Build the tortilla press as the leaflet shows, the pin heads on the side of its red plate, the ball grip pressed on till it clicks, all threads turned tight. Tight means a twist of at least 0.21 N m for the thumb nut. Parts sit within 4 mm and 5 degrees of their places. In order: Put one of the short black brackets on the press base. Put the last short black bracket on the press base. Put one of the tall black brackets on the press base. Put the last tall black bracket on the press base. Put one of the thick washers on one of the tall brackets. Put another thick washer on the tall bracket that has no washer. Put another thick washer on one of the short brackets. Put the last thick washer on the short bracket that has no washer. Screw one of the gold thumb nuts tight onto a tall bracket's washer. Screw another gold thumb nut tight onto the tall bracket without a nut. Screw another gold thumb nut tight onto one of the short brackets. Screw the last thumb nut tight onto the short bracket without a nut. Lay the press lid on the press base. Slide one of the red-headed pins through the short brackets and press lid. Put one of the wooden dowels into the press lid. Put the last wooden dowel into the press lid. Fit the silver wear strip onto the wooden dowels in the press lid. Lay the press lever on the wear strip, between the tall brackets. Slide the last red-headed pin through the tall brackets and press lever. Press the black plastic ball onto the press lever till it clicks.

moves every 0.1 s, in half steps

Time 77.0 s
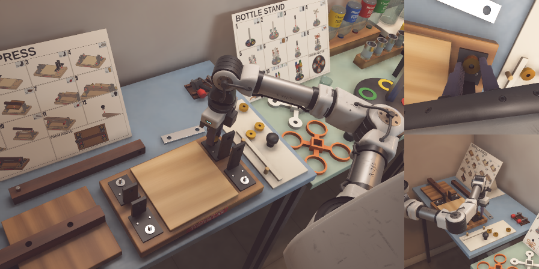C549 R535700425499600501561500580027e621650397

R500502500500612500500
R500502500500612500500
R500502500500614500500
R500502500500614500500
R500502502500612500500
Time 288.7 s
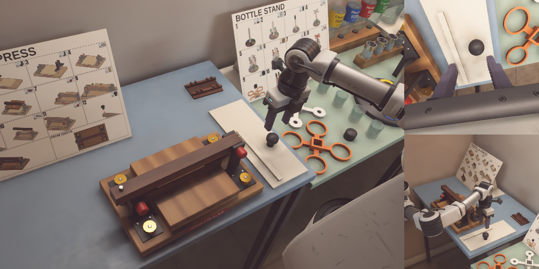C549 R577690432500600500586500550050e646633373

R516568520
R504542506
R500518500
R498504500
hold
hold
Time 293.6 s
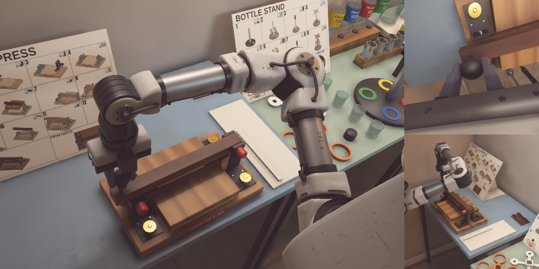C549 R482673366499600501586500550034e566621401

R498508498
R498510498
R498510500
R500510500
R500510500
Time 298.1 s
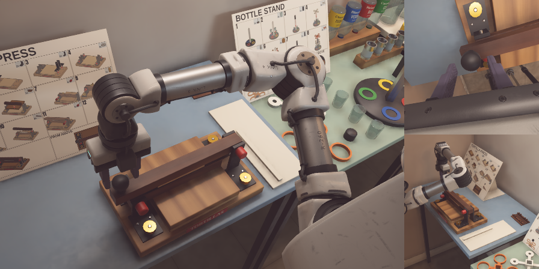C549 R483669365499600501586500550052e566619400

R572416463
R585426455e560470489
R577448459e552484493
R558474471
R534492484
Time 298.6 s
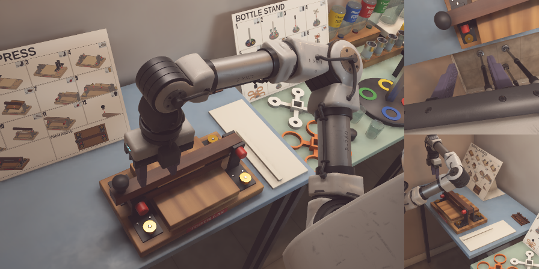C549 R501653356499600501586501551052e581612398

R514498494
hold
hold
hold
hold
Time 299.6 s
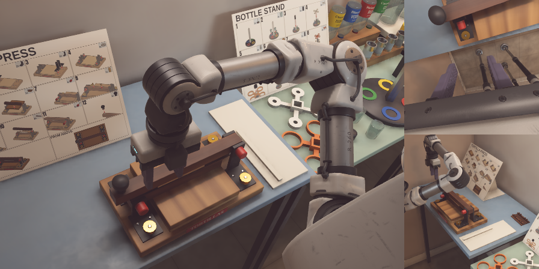C549 R504653355499600501586500551052e582612398

done
